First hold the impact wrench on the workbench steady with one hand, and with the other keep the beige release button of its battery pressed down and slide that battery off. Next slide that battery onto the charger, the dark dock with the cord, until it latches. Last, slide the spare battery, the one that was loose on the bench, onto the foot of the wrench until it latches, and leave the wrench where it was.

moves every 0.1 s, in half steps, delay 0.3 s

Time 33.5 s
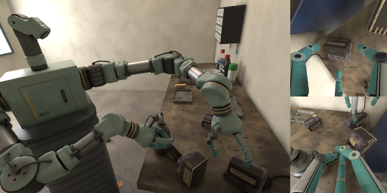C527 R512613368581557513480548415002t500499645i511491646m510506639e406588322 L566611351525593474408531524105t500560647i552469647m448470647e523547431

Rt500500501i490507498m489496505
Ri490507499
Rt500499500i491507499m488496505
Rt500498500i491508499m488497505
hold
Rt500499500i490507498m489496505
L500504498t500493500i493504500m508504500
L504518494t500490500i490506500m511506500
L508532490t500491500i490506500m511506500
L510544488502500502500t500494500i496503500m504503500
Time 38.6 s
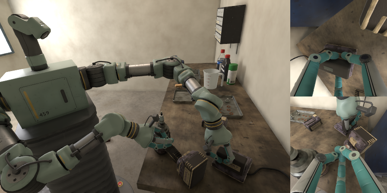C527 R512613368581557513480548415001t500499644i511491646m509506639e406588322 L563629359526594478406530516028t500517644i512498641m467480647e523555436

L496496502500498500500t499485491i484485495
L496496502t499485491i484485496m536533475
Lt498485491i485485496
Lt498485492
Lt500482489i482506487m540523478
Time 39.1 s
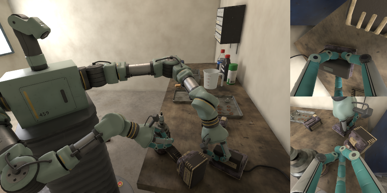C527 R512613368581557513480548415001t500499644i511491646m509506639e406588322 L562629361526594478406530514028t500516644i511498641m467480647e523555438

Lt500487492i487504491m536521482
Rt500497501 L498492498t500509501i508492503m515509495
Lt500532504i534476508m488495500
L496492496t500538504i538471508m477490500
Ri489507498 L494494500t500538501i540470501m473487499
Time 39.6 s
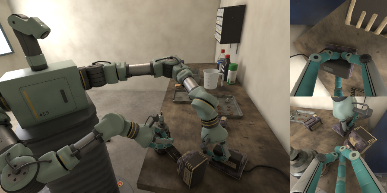C527 R512613368581557513480548415001t500499644i511491646m509506639e406588322 L562629361527594479406530514028t500516643i511501639m468479647e523555439

Lt500520499i520485499m484492499
Lt500508499i507494499m495497499
Li499500500
L496488504m501500500
L490470508
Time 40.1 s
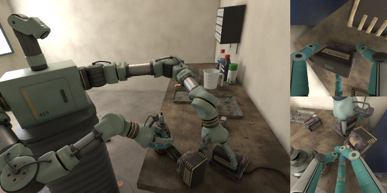C527 R511613368581557513480548415001t500499644i511490646m509506639e406588322 L562629361526594478406530514109t500562647i555469647m445469647e523554438

Rm490499505 L482442514500496500500
L472416518500490504500
L466400516502474512500
L462396510502456520500
L462400498504442528500e500452464
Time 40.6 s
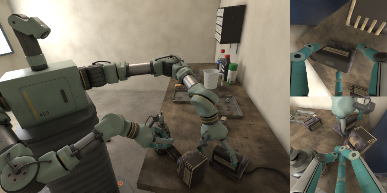C527 R512613368581557513480548415002t500499644i511490646m509506639e406588322 L561624362526594478405530513110t500563647i554469647m445468646e523553440

L460408488504432530500
L462418482506428530500
L460426478510426528500
L458432474512426526500
L454440469514426524500
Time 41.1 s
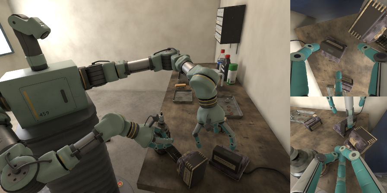C527 R512613368581557513480548415002t500499644i511490646m509506639e406588322 L554606363518597487403515483110t500563647i554469647m445468646e523546439

L448454463514426522500
L440472459516426520500
L438496457518428516500
L436518457518432514500
L444536461518442510500
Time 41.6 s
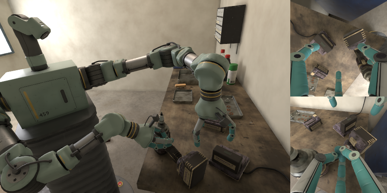C527 R512613368581557513480548415002t500499644i511490646m509506639e406588322 L546595357504600500421503438110t500563647i554469647m445468646e522538426

Rt500497501 L454546469514456508500
L466542480510470506500
L478526490
hold
hold
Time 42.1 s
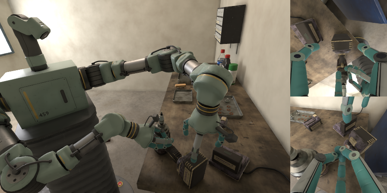C527 R511613368581557513480548415002t500499644i511490646m509506639e406588322 L535600350493599511452507413110t500563647i554469647m445468646e520538412

hold
hold
R504506500 L496508502
R512516500 L496516502
R520528500500498500500 L496526504
R522536500 L496528504
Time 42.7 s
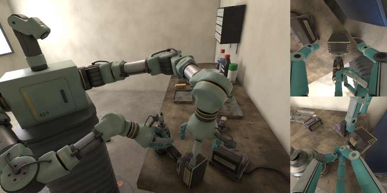C527 R512613369581557513480548415002t500499644i511490646m509506639e406588322 L533602349491599512456507410110t500563647i554469647m445468646e520541410

R518542500500496502500 L494534506
R512546500 L494540504
R506548500500496502500 L492544506500500498500
R502548500 L494544504
R498548502 L494540504
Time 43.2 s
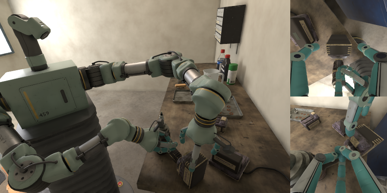C527 R516619368581558514481548414002t500499644i511490646m509506639e407591325 L533608349491599512456507410110t500563647i554469647m445468646e520543410

R496546502500498502500 L494536504
R496542502 L494532504
R496550502t500506496i477501489m500493497 L496530504
R496550502t500516489i466495477m510488487 L500522504498500500500
R496550502500500508500t500520485i462493470m515485482
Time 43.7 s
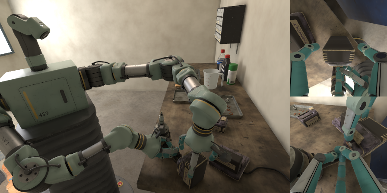C527 R517626368581557516483548414002t500498644i511490646m509506639e406595328 L532616350492599512456508410110t500563647i554469647m445468646e521548411

Ri463493471m513486484
Ri466496474m510488486 L500500500
Rt500516489i468497476m509488488
Ri468497475m508488488
Rt500495504i492511499m485501510 L500498500
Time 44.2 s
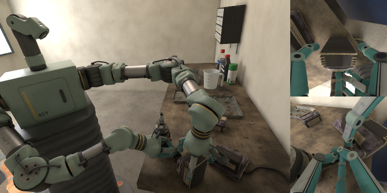C527 R517626369582555517486548414005t500501641i506485642m514504634e406596328 L532620350492599511456507410110t500563647i554469647m445468646e521551411

R488552490500504512500t500490507i499514502m479504513
Rm479504513 L502500498
Rt500494505 L504500498
Rt500504500i485502493m497497500
Rt500510497i479497489m507492494
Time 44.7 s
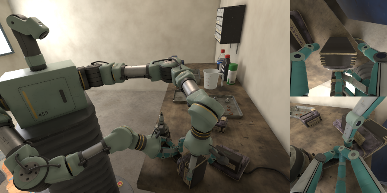C527 R517626368582555517485548413003t500497643i512490646m508506639e406596328 L532620350492599512456507410110t500563647i554469647m445468646e521551411

R498548506t500519489i468490477m519484482 L504500504
R496548506t500523484i462487469m524479474
Rt500523485m522479477 L502500502
Ri463490471m515481482 L502500502t500496500i496502500m505503500
Rt500519488i468498477m510484488
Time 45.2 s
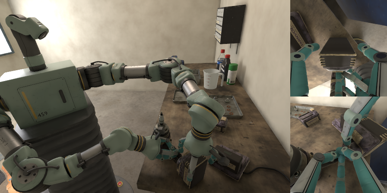C527 R517626368582555516485548414000t500498643i510495646m506507640e406596328 L532620350492599512456507410110t500563647i554469647m445468646e521551411

R490550498m509483487 L500500502t500496500i496502500
L500502504i496503500m505503500
Rt500492505i498516503m480499511 L500502504502502502500t500498500i496503500
Rm480499512 Lt500498500i496503500m505503500
R490554492 Lt500497500i496502500m505503500
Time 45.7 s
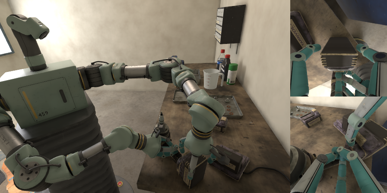C527 R517625370582554517486548413008t500504641i507485643m515504635e406596328 L532620350492599511456507410101t500559647i550471647m450471646e521551411

Ri495514501m482500510 L502500500500500500500t500496500i496502500
Ri493510500 Lt500496500i499500500m504503500
R498550504t500499502 L504500502t500497500i500501500m504503500
Lt500496500m504503500
Rt500523483i462489469m519481476 Lt500495500m504502500
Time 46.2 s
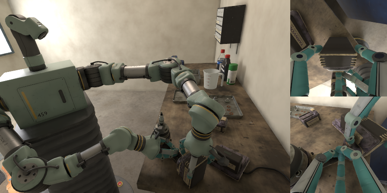C527 R516626368582555516485548414001t500496645i512493646m507505642e406596328 L532620350492599512455508411089t500554647i546472647m457475646e521551411

Ri462488468m520480475 Lt500495500m500499500
Ri464490470m517482478 Li495504500m505503500
Rt500519486i467496475m510485485 Lt500485497i480513497m520511495
Rt500517488i471499479m507486488 Lt500473494i467520491m533519488
Ri471499478 L502500500t500469492i463523488m537520485
